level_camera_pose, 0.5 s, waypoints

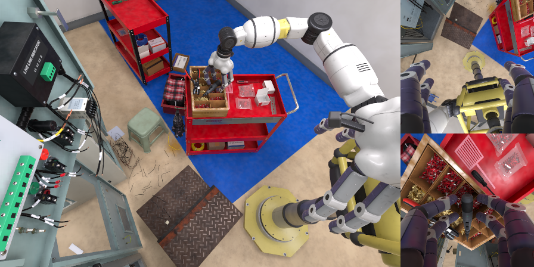R 181 1061 924, -3 100 -4, 75 0 -66, 52, tips 30 -39 234, 29 39 234, -29 39 235, -29 -39 235. L 340 458 141, 0 100 0, 36 0 93, 202, tips 29 117 235, 29 -117 235, -29 -117 235, -29 117 235. Camera 1960, 6 89 45, 100 -7 0
R545765481497600496575500434052t500500500i500500500m500500500r500500500 L585614285500600500536500593202t500500500i500500500m500500500r500500500

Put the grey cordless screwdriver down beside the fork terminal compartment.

R548748481496600495575500434104t500471500i500529500m500529500r500471500
